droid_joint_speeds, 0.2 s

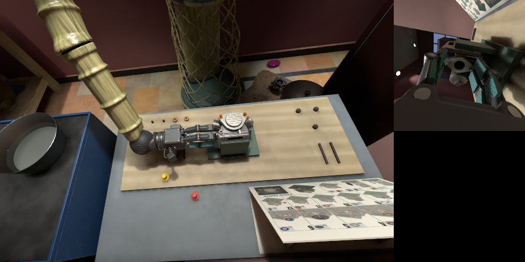R joints 100 42 19 79 62 -75 125, 810 -317 108, 32 95 0, -11 4 -99, 59. Torso joints 742. Camera 1079 -404 670, -48 9 -87, 36 93 -10

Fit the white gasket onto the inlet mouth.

[0.00, -0.01, 0.01, 0.00, 0.01, 0.01, 0.00, 0.49, 0.000]
